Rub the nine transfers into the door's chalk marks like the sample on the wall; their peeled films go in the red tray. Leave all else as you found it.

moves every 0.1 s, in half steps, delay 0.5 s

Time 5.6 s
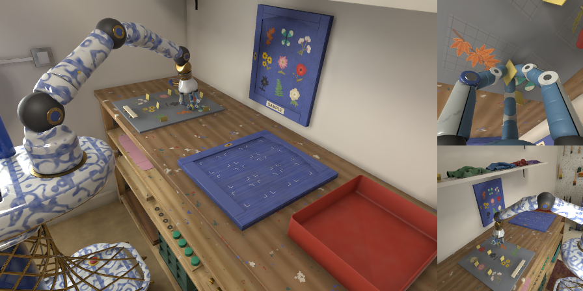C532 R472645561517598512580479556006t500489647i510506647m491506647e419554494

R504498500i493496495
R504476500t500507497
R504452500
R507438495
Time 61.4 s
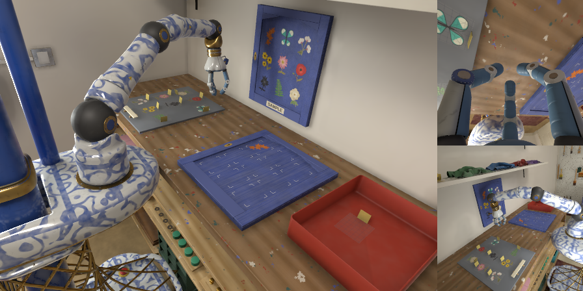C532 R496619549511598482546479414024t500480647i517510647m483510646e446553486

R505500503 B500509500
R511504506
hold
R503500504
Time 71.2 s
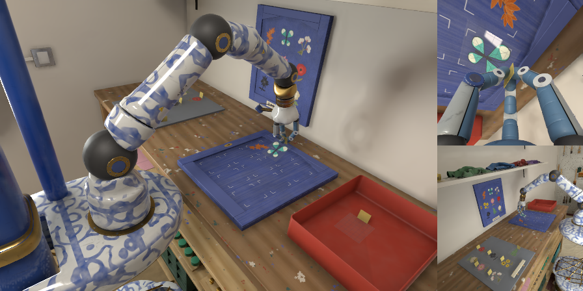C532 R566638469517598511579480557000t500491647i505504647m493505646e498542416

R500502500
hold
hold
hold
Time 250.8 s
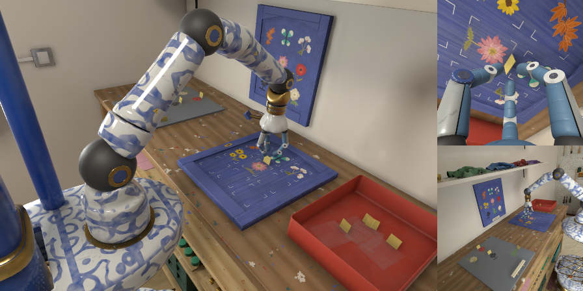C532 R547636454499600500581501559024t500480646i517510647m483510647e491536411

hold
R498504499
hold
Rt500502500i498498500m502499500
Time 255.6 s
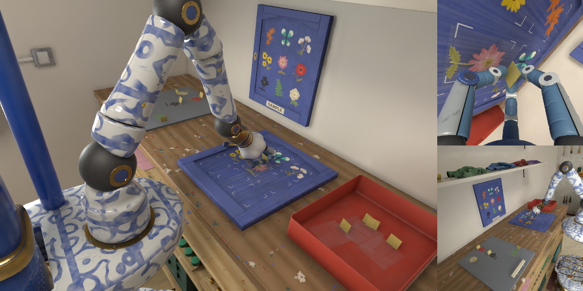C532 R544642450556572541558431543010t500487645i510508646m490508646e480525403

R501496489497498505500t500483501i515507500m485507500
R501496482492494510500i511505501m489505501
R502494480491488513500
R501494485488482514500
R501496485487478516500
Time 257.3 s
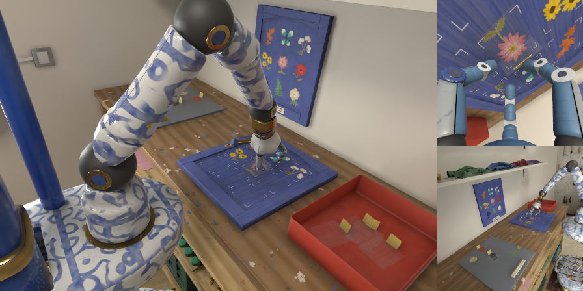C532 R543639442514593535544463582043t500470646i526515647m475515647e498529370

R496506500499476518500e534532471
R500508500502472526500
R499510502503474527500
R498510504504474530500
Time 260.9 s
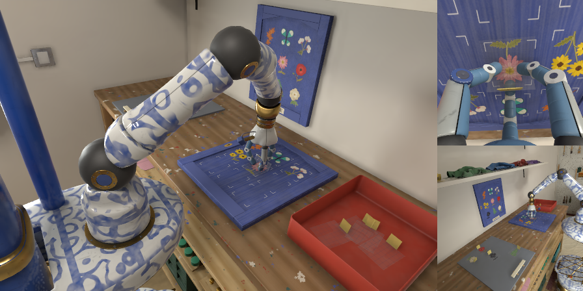C532 R539645448500600499498501600021t500480647i515509647m485509647e508541387

R504504502t500506500i493498499m506497499
Rt500499500i493499499m501500499
Rt500503499i492499497m506496497
Rt500510494i486494491m516490489
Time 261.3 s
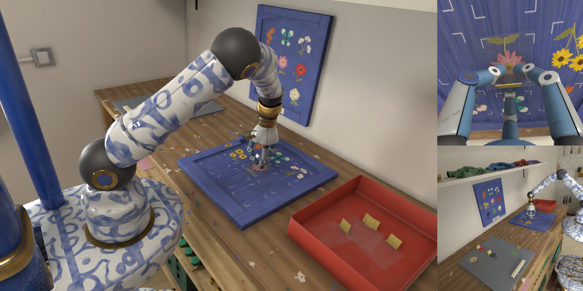C532 R540645449500600499500501600009t500487647i512506648m490506647e508541388

R498502499t500516491i482491487m521487485
Rt500514492i481492487
Ri481492487
R500502500
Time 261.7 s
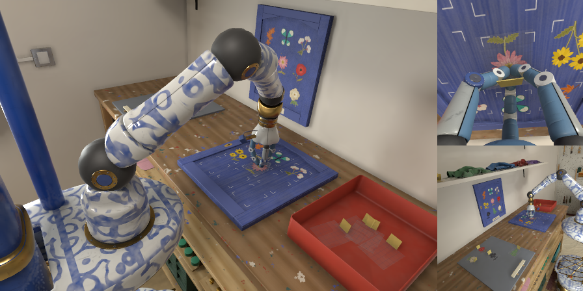C532 R541645449500600499500501600002t500490647i508502647m492505647e509542388

hold
hold
R499502502500498500500
R498502504499494502500m520488486
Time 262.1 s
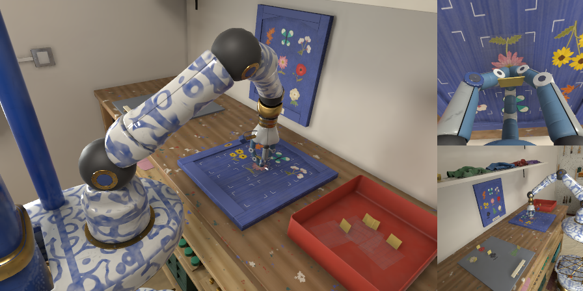C532 R541645449500600499500501600000t500493645i507501646m493504647e508541388

R500504504495496509500
R503506504490498515500e520532513
R506508506481500522500i481493487
R506512506478500527500t500514492i480491486m521487485
R508510507476500530500
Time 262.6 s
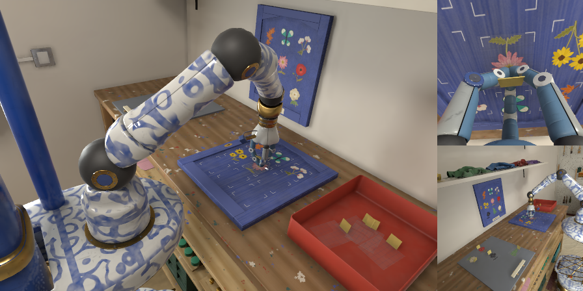C532 R540645449499600499498501600000t500493645i507501646m493504647e509542388

R507510504477500529500t500516491i478490484m523486483
R504510502483498518500t500518489i476489481m525484480
Rt500519488i474489480m525485479
hold
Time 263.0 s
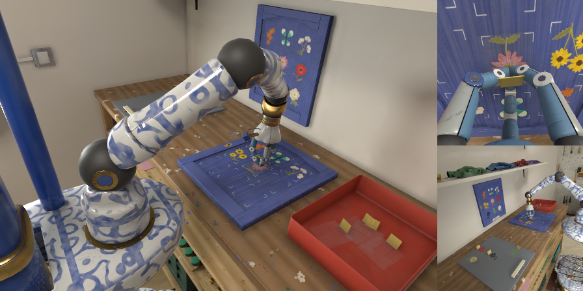C532 R541646450485598488497512599000t500493645i507501646m494504646e514551393

R498508499500500500500
Rm525484480
hold
hold
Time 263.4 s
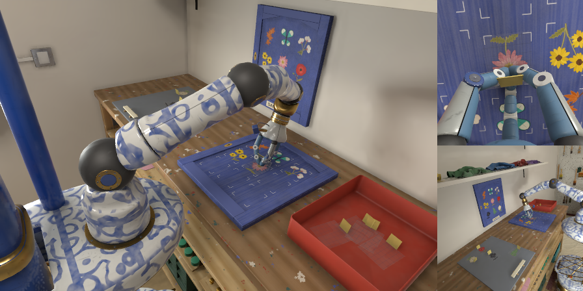C532 R541646450472593478494522597000t500493645i507500645m495504646e516561401

hold
hold
hold
R498510499500490500500
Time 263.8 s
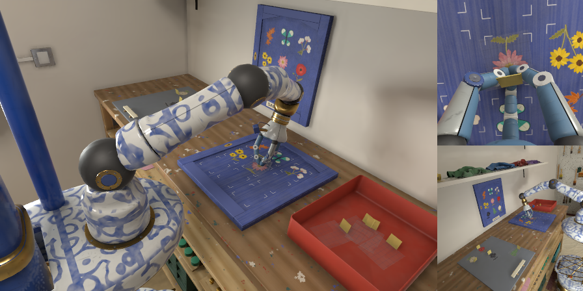C532 R541646450472593478494522597000t500493645i507500645m495504646e517561401

R498510499500482500500
R498510499500478500500
R498510499500480500500
R498510499498480499500m524484480
R498510499498480499500
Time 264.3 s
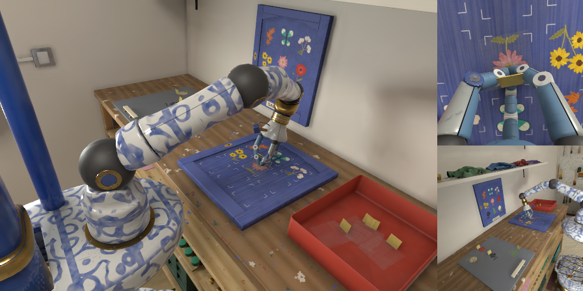C532 R541646450472593477492522597000t500493645i507500645m495505646e516561401

hold
hold
hold
R499504497
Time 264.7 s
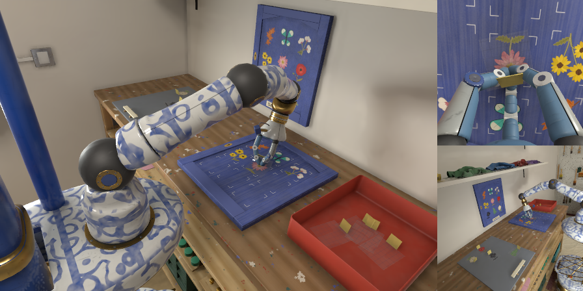C532 R541646450476593473478522595000t500493645i507500645m496505646e516561402

R497498496
R497492496502500496500t500518489
R495484497506504494500t500516491i477491484m522485482
R496482495513510489500t500512493i481493488m518487486
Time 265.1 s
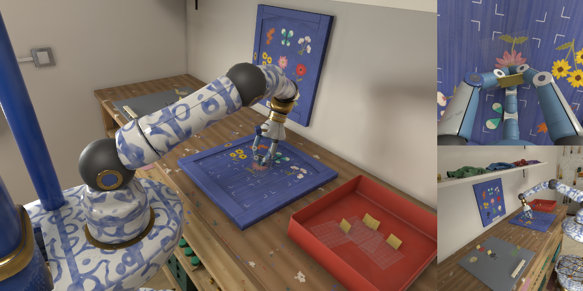C532 R541646450477593472473522594000t500493645i507500645m495505646e516561403

R492482493519516483500
R490484492520518479500t500514492i480492487m519486485e477430442
R490484492521520478500t500516491i478491485m522485483e472432443
R491486491523520478500t500515492i479492486m520486484
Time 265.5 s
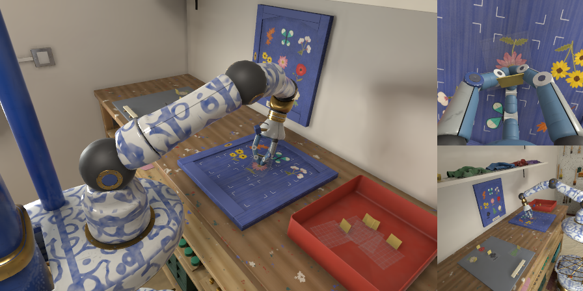C532 R541644450479594473474521594000t500493645i507500645m495505646e515558401

R491486491520518479500t500514492i480493487m520486485
R494492494514512487500t500513493i481493488m519487486
hold
hold
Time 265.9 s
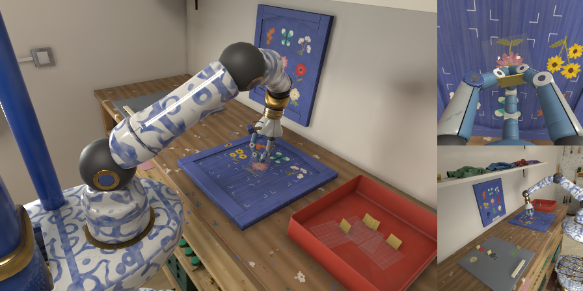C532 R540640449490599489488510599000t500493645i507500646m495505646e511545390

hold
R493492496
R489484492
R486482488
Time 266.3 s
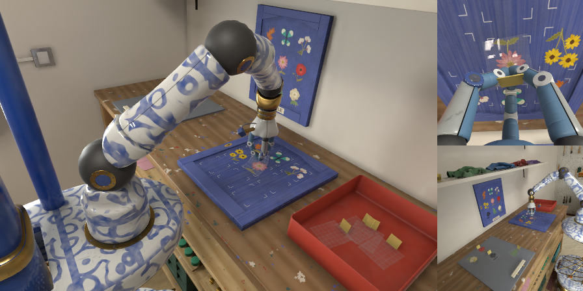C532 R539638448500600500498500600000t500493646i507500646m495505646e506538385

R484486487i482493488
R484486487
R483482486
R486456488500502500500m519486485
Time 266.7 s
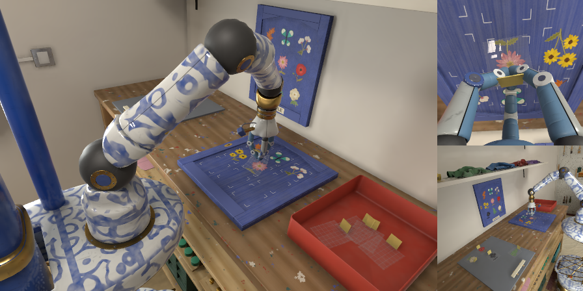C532 R538636447500600500497500600000t500493646i507500646m495505646e504536384

R491430488
R506420476500504500500t500514492i480493487m520486484
R526428457t500516491i478491485m522484482
R545456434t500518489i476490483m524483479
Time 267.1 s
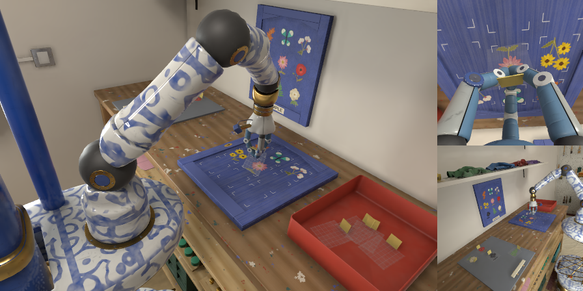C532 R534632444500600500498500600000t500493646i507500646m495505646e501532381

R558484420t500519488i475489481m525482477e497496455
R564502412t500516490i478491484m523484481e507504454
R565504410t500513493i482493489m519486486e507506458
R564504412e508506461
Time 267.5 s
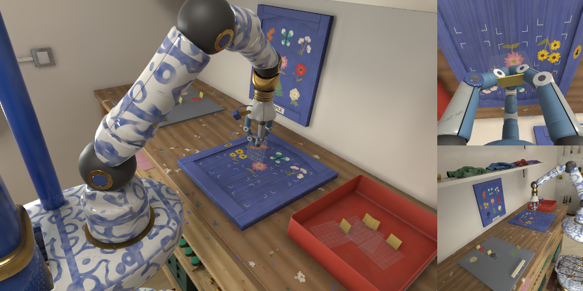C532 R535617439500600500500500600000t500493645i507500646m495505646e493526376

R564504412m519486485e509510462
R566504413e510512465
R564504412e512516466
R564504412499500497500e515518465
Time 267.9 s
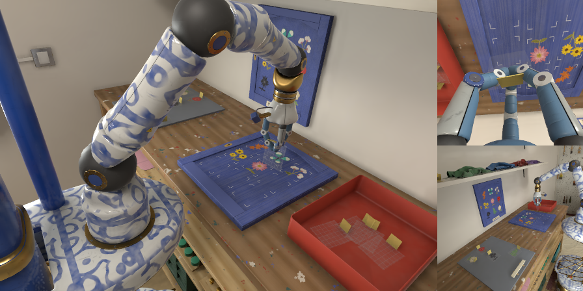C532 R548615421499600500500500600000t500493645i507500646m495505646e494526367

R564504412
R564504412
R562504411t500515491i479492486m521485482
R564504412t500514492i481493488m520485484
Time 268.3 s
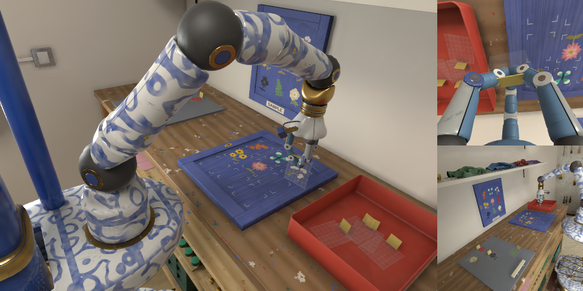C532 R561615403499600500500500600000t500493646i507500646m495505646e498529359

R563506414t500516490i478491485m522484481
R558522423t500518489i476490483m525483478
R550544434t500519488i475489481m526482477
R534568459
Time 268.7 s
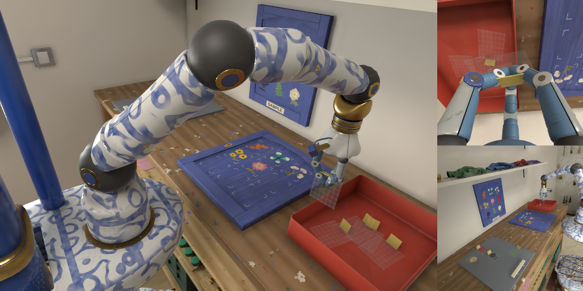C532 R574615385499600500500500600000t500493646i507500646m495505646e502535352

R519582486e523536487
R517582507i475490482
R521574516
R529560523
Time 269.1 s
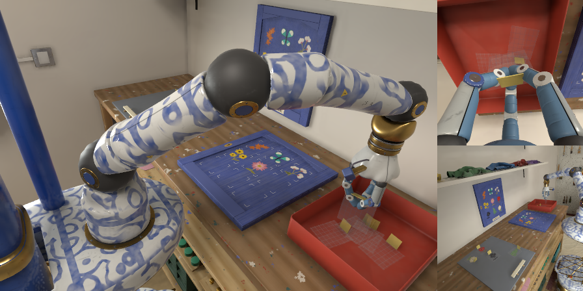C532 R586619368499600500500500600000t500493645i507500646m495504646e509544348

R534550525
R537546527t500513493i481493488m520486484
R534542525t500513492m520485483
R521528516
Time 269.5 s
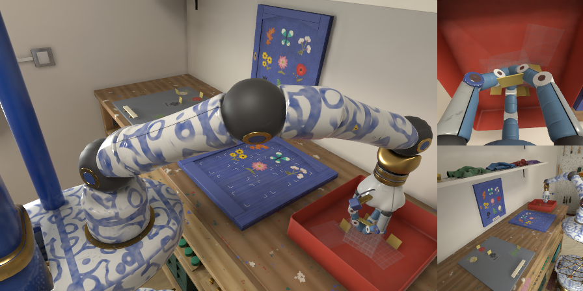C532 R591635368499600500500500600000t500493645i507500646m495504646e515553347

Rt500513493i482494489m519486484
hold
hold
hold
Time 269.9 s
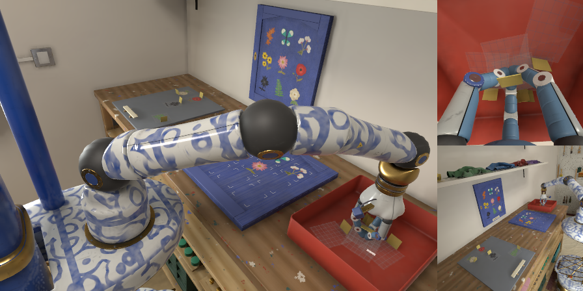C532 R599646373499600500499500600000t500493645i507500646m495505646e522564353

R500502500500502500500t500506497i491497495m510492493
Rt500499500i499500500m501500500
Ri501500500m499500500
Rt500499500i501501500m499501500
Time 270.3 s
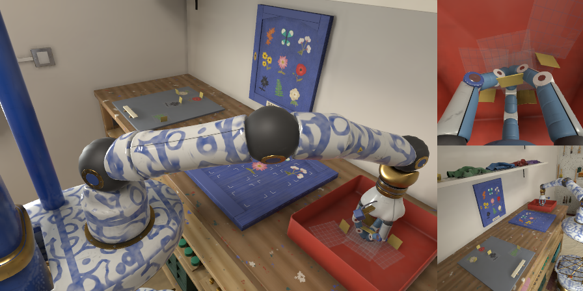C532 R599646374500600500500500600000t500493645i507500646m495505646e523565354

Rt500499499i501501499m499501499
Rt500498499i502501499m498501499
Rt500491500i507506500m491504499
Rt500489501i509508501m488505500
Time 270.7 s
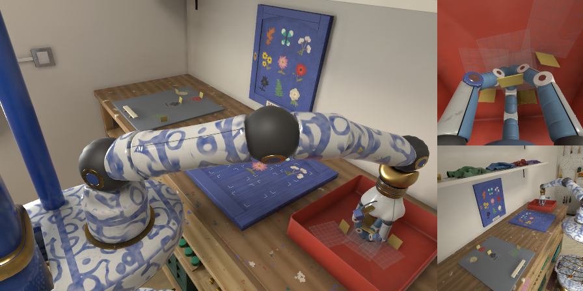C532 R599646374500600500500500600002t500491646i509501646m494506647e523565354

Ri508508501
hold
hold
Rt500499500
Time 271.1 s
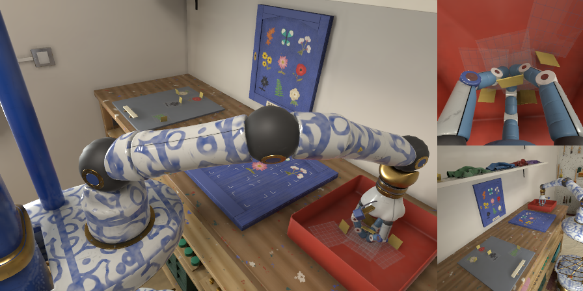C532 R599646374500600500500500600012t500485646i513504646m489508646e523565354

R500496500i500501500
R500486500
R500462500
R500428500
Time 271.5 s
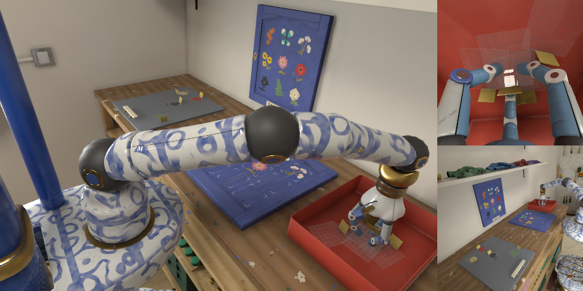C532 R599646374500600500500500600027t500479646i519510647m481511646e523565354

R500402500
R499392502
R498416499
R498458499
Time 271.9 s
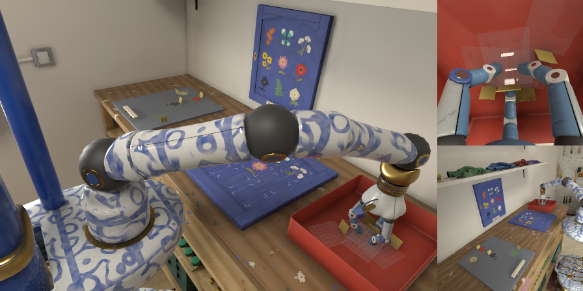C532 R599642374500600500500500600028t500478646i519511647m481511646e522563354

hold
hold
hold
hold
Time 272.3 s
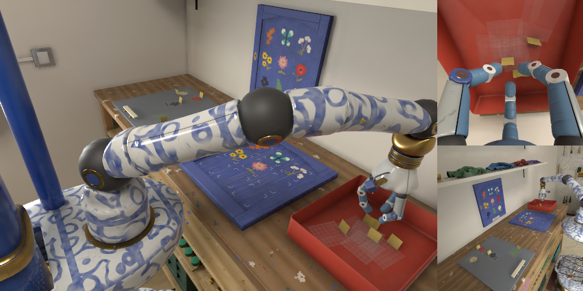C532 R599621374500600500501500600028t500478646i519511647m481511646e520557357

hold
R500504509
R500506534500506500500
R499510568500514500500
R498514604501524498500
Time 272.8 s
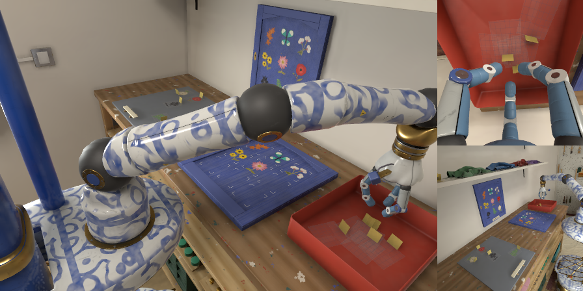C532 R599620374500600500501500600028t500478646i519511647m481511646e520557357

R494516636501530498500e505502583
R486516663501536498500e499502606
R474514689502542496500e490502618
R459512703504546493500e478498623
R445508709507546492500e465496627
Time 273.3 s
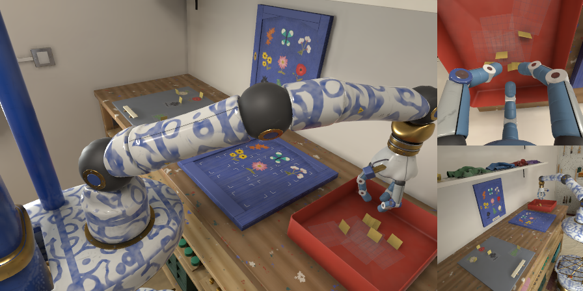C532 R599622387500600500510500599028t500478646i519511647m481511646e521558364

R430502710509546491500e455494624
R419496706511546492500e445498618
R409490694512544491500e437498607
R405488674513540493500e432498591
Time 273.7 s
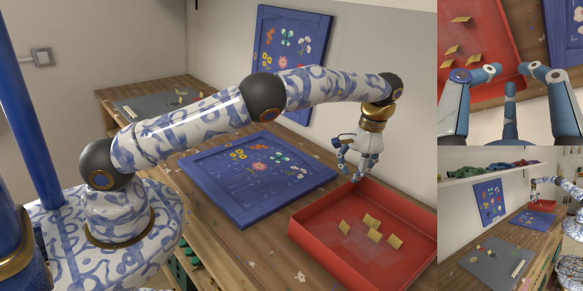C532 R596624419502600500534499594028t500478646i519511647m481511646e519559388

R408486648515534494500e436494575
R419488620514526496500e443494558
R435490590513520498500e456494540
R456494556508512498500e471494523
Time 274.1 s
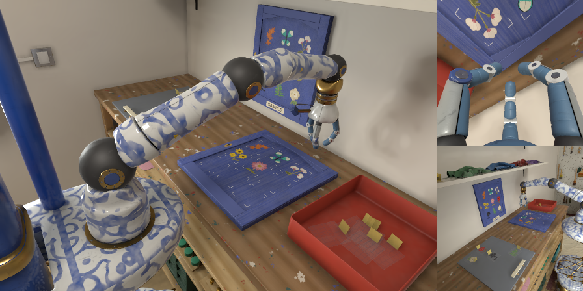C532 R581624462510599504563491577028t500478646i519511647m481511646e509559413

R480498523504506500500e484496509
R494500506e493498501
Re499498497
hold
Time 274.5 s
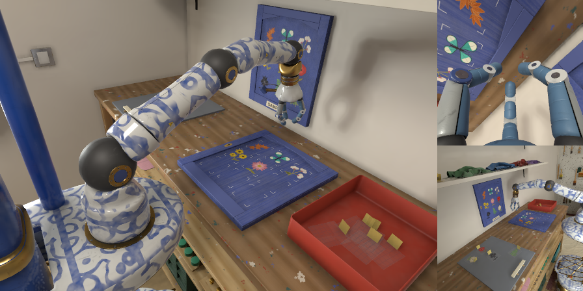C532 R562621493516598510579481559028t500478646i519511647m481511646e497559426

hold
B500501500
B500505500
B500510500
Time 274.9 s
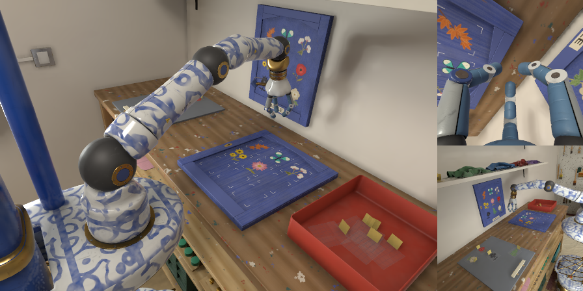C532 R559620497517598512580480556028t500478646i519511647m481511646e495559428

B500516500
B500521500
B500526500
B500531501
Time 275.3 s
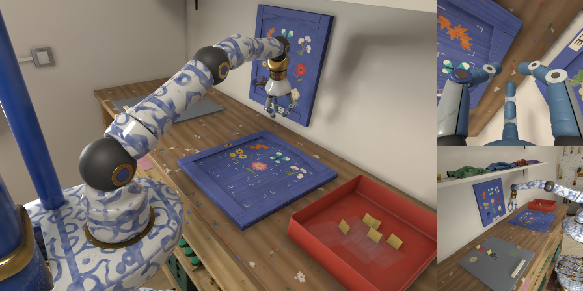C532 R559620497517598512580480556028t500478646i519511647m481511646e495559428

B500536501
B500540500
B500543500
R506470448505500498500 B499545500
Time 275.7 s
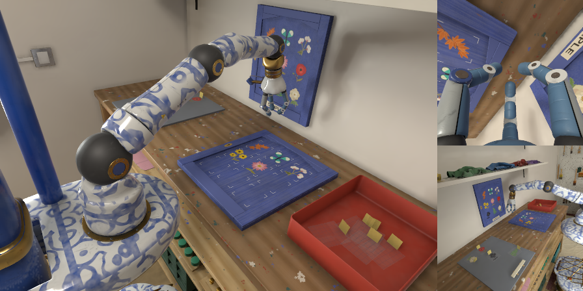C532 R553620505517598512580480556028t500478646i519511647m481511646e490559435

R497492473 B498548500
R489510492 B499553501
B500555501
B500556501
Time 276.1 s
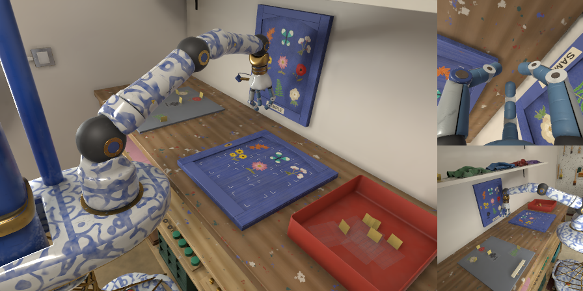C532 R545621521517598511580480557028t500478646i519511647m481511646e480554446

R496504491499500502500 B500557501
B499558501
B498558502
R539540521 B501557500
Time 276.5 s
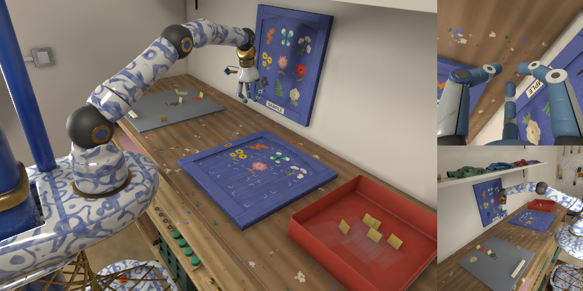C532 R532620535517598512580479557028t500478646i519511647m481511646e467550461

R517510511 B502556499
B499555501
R511504508 B499553501
B499551500
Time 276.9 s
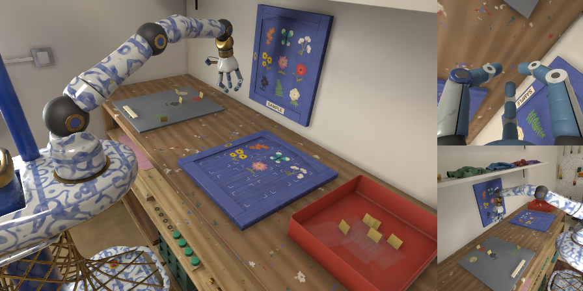C532 R515619553517598512579479557028t500478646i519511647m481511646e455558483

B500548500
R485494510499500497500 B500543499
R461486522 B499541501
B498538502
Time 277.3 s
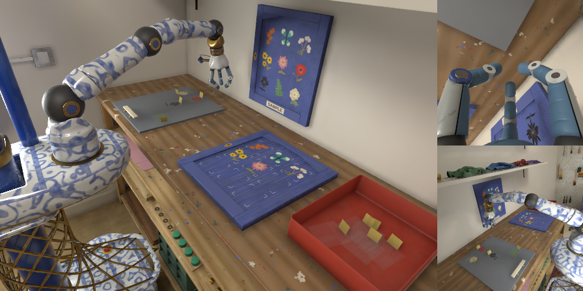C532 R503620573516598512579480557028t500478646i519511647m481511646e444562503

B500532500
B500527500
B500523500
B500518500
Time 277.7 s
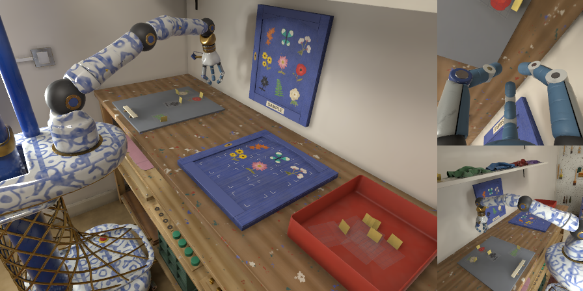C532 R491620591517598512579479557028t500478646i519511647m481511646e429558520

B501512500
B500507501
hold
hold
